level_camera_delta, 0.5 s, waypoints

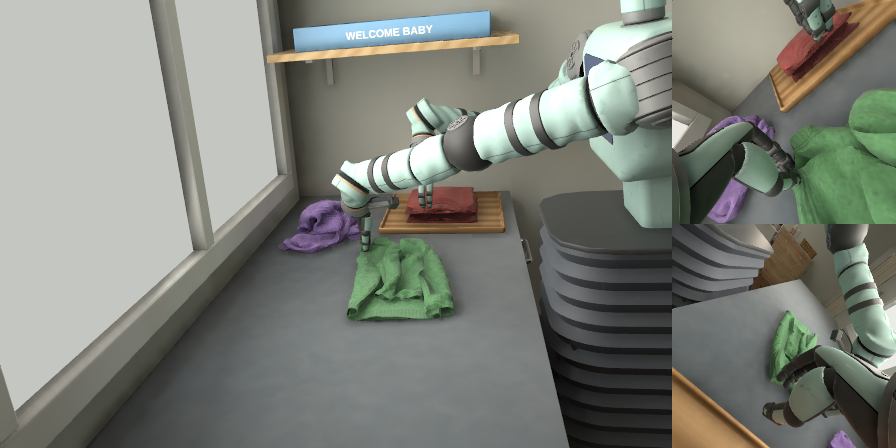R 179 417 1333, 0 100 0, -26 1 -96, 30, tips 12 18 104, 18 60 105, 3 60 105. L 25 489 1269, 1 100 1, -2 1 -100, 0, tips 11 -27 104, 17 -38 104, 6 -40 105. Base. Camera 1290, -3 32 95, 100 9 0

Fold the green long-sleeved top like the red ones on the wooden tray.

R501501505500500500501t500500500i500500500m499500499 L502504498500500500499t504478492i499511494m498506496 B500500500
